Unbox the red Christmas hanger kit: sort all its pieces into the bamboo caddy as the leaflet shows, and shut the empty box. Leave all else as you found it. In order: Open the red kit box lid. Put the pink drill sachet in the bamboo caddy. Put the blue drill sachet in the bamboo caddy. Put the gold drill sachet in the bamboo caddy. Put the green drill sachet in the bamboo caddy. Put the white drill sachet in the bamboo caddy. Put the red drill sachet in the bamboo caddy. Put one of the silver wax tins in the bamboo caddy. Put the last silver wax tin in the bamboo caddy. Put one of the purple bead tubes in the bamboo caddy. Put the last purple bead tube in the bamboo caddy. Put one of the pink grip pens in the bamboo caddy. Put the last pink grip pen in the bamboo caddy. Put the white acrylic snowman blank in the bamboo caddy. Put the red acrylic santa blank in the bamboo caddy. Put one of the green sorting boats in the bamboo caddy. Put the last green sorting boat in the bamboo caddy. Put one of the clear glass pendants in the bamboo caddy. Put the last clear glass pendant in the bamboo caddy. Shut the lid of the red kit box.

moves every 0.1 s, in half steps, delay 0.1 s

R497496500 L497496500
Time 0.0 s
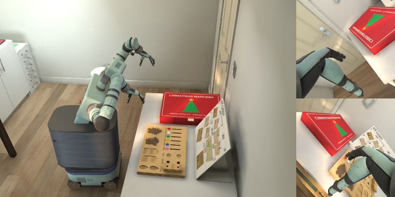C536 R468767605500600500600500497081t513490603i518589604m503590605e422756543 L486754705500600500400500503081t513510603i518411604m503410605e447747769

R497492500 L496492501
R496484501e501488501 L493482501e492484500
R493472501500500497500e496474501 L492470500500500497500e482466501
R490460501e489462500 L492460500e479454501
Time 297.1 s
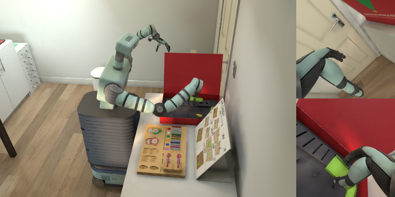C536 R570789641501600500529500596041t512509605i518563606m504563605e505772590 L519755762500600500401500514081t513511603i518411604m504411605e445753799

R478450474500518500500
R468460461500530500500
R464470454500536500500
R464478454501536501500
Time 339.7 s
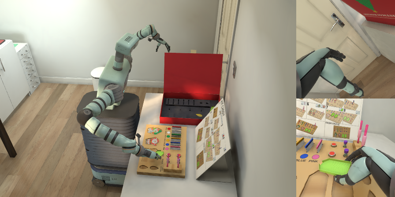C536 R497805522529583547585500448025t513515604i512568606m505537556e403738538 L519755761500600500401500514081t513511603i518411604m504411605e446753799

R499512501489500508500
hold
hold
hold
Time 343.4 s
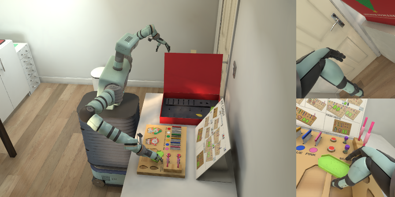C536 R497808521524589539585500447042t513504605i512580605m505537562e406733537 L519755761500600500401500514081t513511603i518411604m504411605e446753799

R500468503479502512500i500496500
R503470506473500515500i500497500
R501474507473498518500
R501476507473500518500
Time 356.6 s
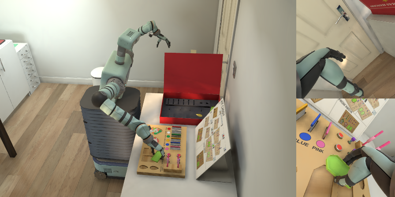C536 R500808527500600500584500445041t513512604i518566605m503566605e421723557 L521755781500600500401500514081t513511603i518411604m504411605e448753819

R497466500
R497452500
R494442500500508500500
R490442498500516500500e480490511
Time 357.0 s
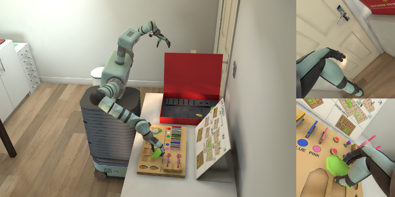C536 R500800527500600500583500445041t513512604i518566605m503566605e419721558 L521755781500600500401500514081t513511603i518411604m504411605e448753819

R489460497500526500500
R486480497500532500500
R486490497500534500500
R486494497500534500500
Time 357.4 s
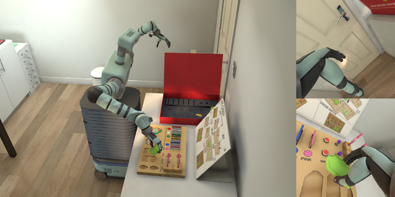C536 R498793526500600500570500428041t513512604i518566605m503566605e416719561 L521755781500600500401500514081t513511603i518411604m504411605e448753819

R485496495500534500500
R485496495500534500500
R486500497500536500500
R486502497500536500500t501507499
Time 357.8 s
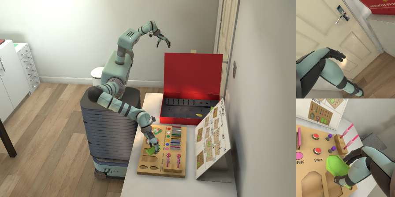C536 R495792525500600500551500414041t513512604i518566605m503566605e416718561 L521755781500600500401500514081t513511603i518411604m504411605e448753819

R485502495500534500500
R485504495500534500500
R483506497500534500500
R486506497500534500500
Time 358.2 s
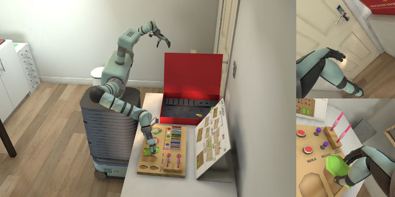C536 R492793524500600500526500404041t513512604i518565605m503566605e419718560 L521755781500600500401500514081t513511603i518411604m504411605e448753819

R486510497500534500500
R485514495500534500500
R485524495500532500500
R487536498500528500500
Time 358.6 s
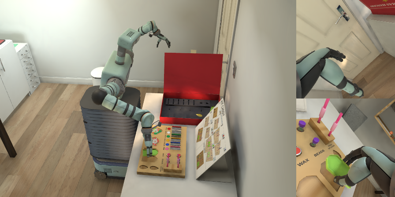C536 R489797523500600500497500400041t513512604i518565605m503566605e422720558 L521755781500600500401500514081t513511603i518411604m504411605e448753819

R492542500499518501500
R494542500
R497524500500500500500
hold
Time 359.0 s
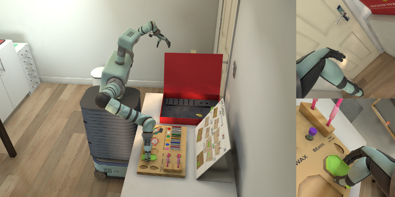C536 R487806523500600500486500401041t513512604i518565605m503566605e426724556 L521755781500600500401500514081t513511603i518411604m504411605e448753819

R499498501
hold
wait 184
R499500501501502501500
R500502500501502504500
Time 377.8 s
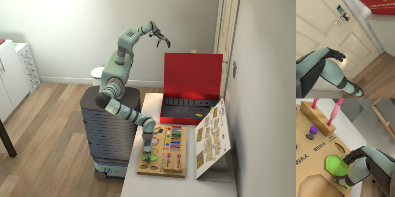C536 R488807523500600500486500401041t513512604i518565605m503566605e426725555 L521755781500600500401500514081t513511603i518411604m504411605e448753819

R500502500
R499502499t500505500i499496499
R497500500500502500500t500502500i500499500m500499500
Rt500499500i500501500m500501500
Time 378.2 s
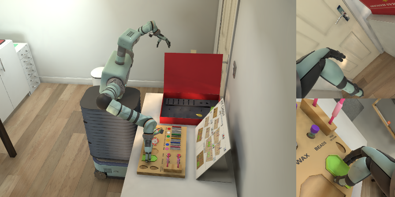C536 R488808523498600500485500401041t513512604i517565605m503566605e428726555 L521755781500600500401500514081t513511603i518411604m504411605e448753819

Rt500499500i500502500m500502500
Rt500498500i500502500m500502500
Rt500498500i500503500m500503500
Rt500496500i500504500m500504500
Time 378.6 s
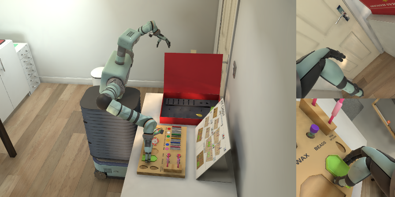C536 R488808523498600501485500401045t513510604i517567605m503567606e428726555 L521755781500600500401500514081t513511603i518411604m504411605e448753819

Rt500497500
hold
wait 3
R497496500
R497490500
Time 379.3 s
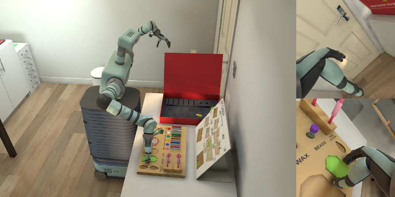C536 R488808523498600501485500401052t513507604i517571605m503571605e428726555 L521755781500600500401500514081t513511603i518411604m504411605e448753819

R499482501i500501500
R500464503
R503448506500498500500t500504500i500497500m500497500
R521438522499492499500t500506500i500495500m500495500
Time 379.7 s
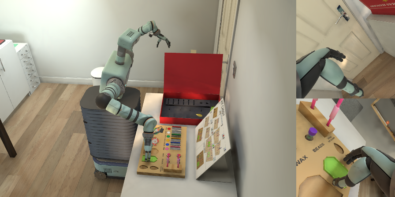C536 R488804523498600501484500401052t513506604i517572605m503571605e426724556 L521755781500600500401500514081t513511603i518411604m504411605e448753819

R542438543497486500500m500495500
R558458560497480500500t500505500i500495500m500495500
R568478570497476500500t500504500i500495500m500495500
R571488573497476500500t500504500i500495500m500494500
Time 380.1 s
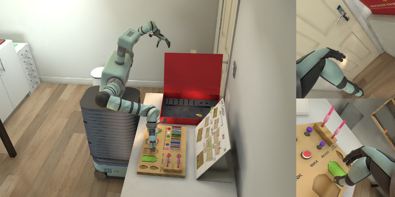C536 R496792532498600498495498400041t513512604i517566605m503566606e427724556 L521755782500600500401500514081t513511603i518411604m504411605e448753819

R574490573496476499500t500504500i500495500m500494500
R572492575496474499500t500504500i500495500m500494500e565548487
R571494576496474499500t500504500i500495500m500494500
R572492575497476497500t500504500i500495500m500494500
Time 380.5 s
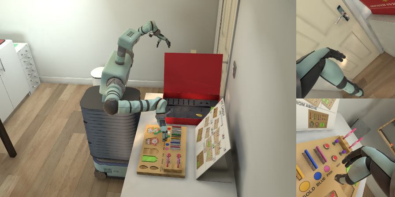C536 R513790548499600495514495401030t513517604i517560605m503559606e439734552 L521755781500600500401500514081t513511603i518411604m504411605e448753819

R571494573499476499500t500504500i500495500m500494500
R572496575497474497500t500504500i500495500m500494500
R572496575497474497500t500504500i500495500m500494500
R571496573497476497500t500505500i500494500m500494500
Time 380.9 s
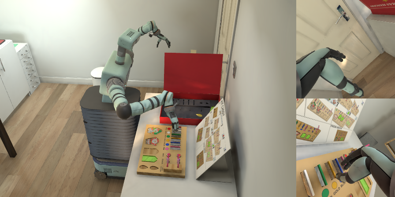C536 R530790565501600492533492406019t513521605i517554605m503551606e456744553 L521755782500600500401500514081t513511603i518411604m504411605e448753819

R571496573497476497500t500505500i500494500m500494500
R569496575497474497500t499505500i500494500m500494500
R569498575496474496500t499505500i500494500m500496499
R571498573497474494500t500505500i500494499
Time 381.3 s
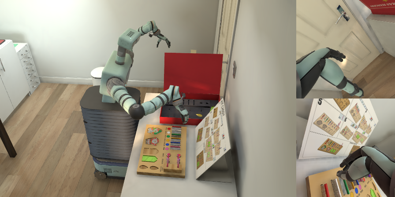C536 R545789579503600491548490413008t513526605i517548606m503545606e473751560 L521755782500600500401500514081t513511603i518411604m504411605e448753819

R571498573499474496500t500505500
R570500572499476496500t500505500
R570500572497476494500t500505500
R570500572499474496500t500503499m500499500
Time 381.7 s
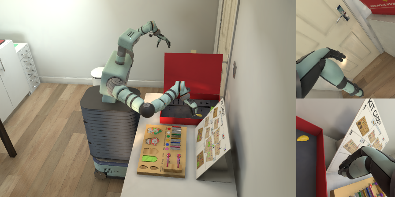C536 R563789598508599489565487425000t513532605i517542605m503542605e488756571 L521755782500600500401500514081t513511603i518411604m504411605e448753819

R572500572499474496500t501507497i500495498m500498499
R571502570497474494500t501504498i500496499m500498500
R571502570499474493500m500499500
R571504570500474494500
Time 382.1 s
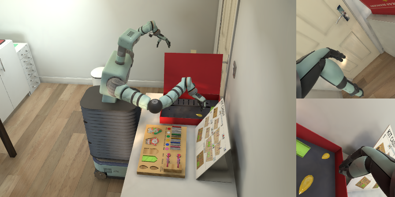C536 R580790614512599489578484440000t513534604i518542605m503541605e499760585 L521755782500600500401500514081t513511603i518411604m504411605e448753819

R571506570500474494500
R568506568499476493500
R564508560499478493500
R546520542500482494500
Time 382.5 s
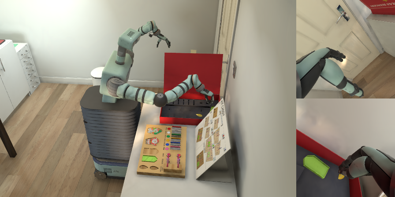C536 R596791631516598491588481456000t513534604i518542605m503541605e507760602 L521755782500600500401500514081t513511603i518411604m504411605e448753819

R524528522500490497500
R507518504
R500504497
hold
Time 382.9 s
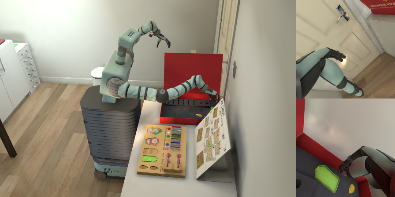C536 R603796638518598491591480463000t513534604i518542605m503541605e509761611 L521755782500600500401500514081t513511603i518411604m504411605e448753819

hold
hold
hold
R496498496
hold
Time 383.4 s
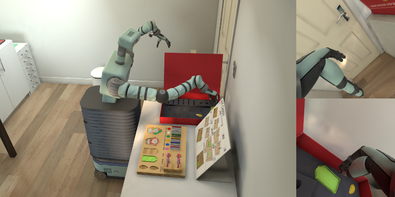C536 R604797638519598492591480463000t513534604i518542605m503541605e509761611 L521755782500600500401500514081t513511603i518411604m504411605e448753819

R496496496
hold
hold
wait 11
R497500497
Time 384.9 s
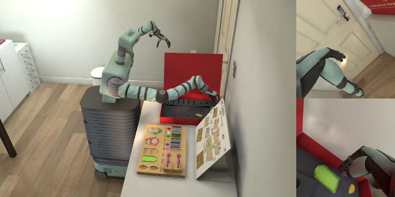C536 R603797637519598492591480463000t513534604i518542605m503541605e509761610 L521755782500600500401500514081t513511603i518411604m504411605e448753819

R497516497501498499500
R497534497
R497542497e498516507
R497544497t500504499i500498499e498516510
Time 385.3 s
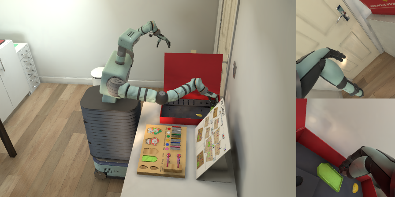C536 R604802637519598492591479464000t513534604i518542605m503541605e509763610 L521755782500600500401500514081t513511603i518411604m504411605e448753819

R497540497e498518510
R497536500e498516513
R497524500t501504499i499497499
R494512497
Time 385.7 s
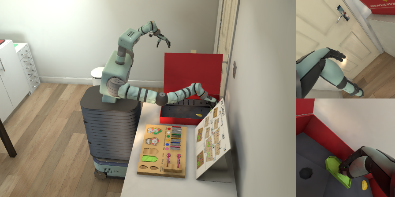C536 R604811637519598492591479464000t512534604i518542605m503541605e508767611 L521755782500600500401500514081t513511603i518411604m504411605e448753819

R486504491
R479502484t501504498m500499499
R476502481t500505498i500495498
R476500481t500503498i500496498
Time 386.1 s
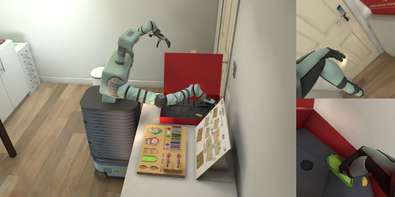C536 R601812635520598492591479464000t513536604i518543606m503541605e507768608 L521755782500600500401500514081t513511603i518411604m504411605e448753819

R485498487500500500500t500504498i500495498
R494494494t500501500i500497499
R496486499t500501500
R497478500501500501500i500498499m501500500
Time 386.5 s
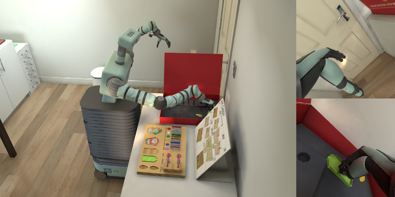C536 R599812633520598492591479464000t512535603i518542605m503541605e506769603 L521755782500600500401500514081t513511603i518411604m504411605e448753819

R500478497504500510500t500494501i500506502m500508502
R503480494507502521500t500480501i501521502m499523502
R503482494509502524500t500472501i500529501m500531501
R501486496509500524500t500476500i499522499m500523499
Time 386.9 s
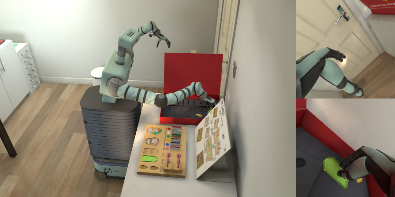C536 R599808633509600496592490462019t512523605i519554608m503555607e507766606 L521755782500600500401500514081t513511603i518411604m504411605e448753819

R500488497505500514500t500486499i499515497m500513498
Ri499507498m500505499
R496496499500500500500
Ri500501500
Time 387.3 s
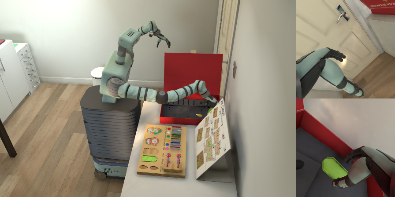C536 R600807633500600500593500462056t512505604i518574605m503573605e509763610 L521755782500600500401500514081t513511603i518411604m504411605e448753819

hold
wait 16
R496498499
R499508499
R500520497500502500500
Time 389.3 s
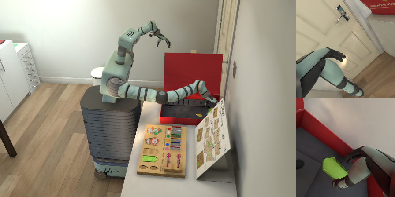C536 R600807633500600500593500462057t512504604i518574605m503574605e509763611 L521755782500600500401500514081t513511603i518411604m504411605e448753819

R500524497
R497520500
R496510499
hold
